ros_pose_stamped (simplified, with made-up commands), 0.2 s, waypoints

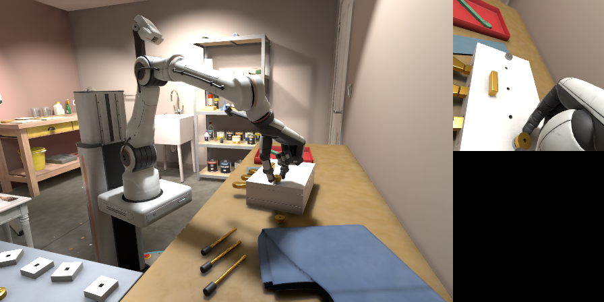R 645 76 115, 1 0 -100, 41 91 0, 13, tips 22 41 176, 22 88 178, 9 62 106, -14 57 93, -30 55 85. Base. Camera 931 -650 385, -54 81 -24, 84 55 -2
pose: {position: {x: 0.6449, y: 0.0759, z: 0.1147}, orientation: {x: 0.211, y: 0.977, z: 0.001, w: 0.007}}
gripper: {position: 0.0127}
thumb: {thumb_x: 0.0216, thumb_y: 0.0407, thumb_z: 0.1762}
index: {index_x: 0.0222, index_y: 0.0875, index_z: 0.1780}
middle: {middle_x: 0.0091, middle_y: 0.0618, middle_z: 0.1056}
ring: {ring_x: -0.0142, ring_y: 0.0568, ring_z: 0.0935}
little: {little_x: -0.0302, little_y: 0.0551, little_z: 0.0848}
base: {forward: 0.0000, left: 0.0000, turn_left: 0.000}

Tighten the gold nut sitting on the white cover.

pose: {position: {x: 0.6447, y: 0.0756, z: 0.1146}, orientation: {x: 0.211, y: 0.977, z: 0.001, w: 0.007}}
gripper: {position: 0.0000}
thumb: {thumb_x: 0.0231, thumb_y: 0.0617, thumb_z: 0.1702}
index: {index_x: 0.0251, index_y: 0.0675, index_z: 0.1711}
middle: {middle_x: 0.0091, middle_y: 0.0612, middle_z: 0.1010}
ring: {ring_x: -0.0142, ring_y: 0.0573, ring_z: 0.0900}
little: {little_x: -0.0297, little_y: 0.0556, little_z: 0.0814}
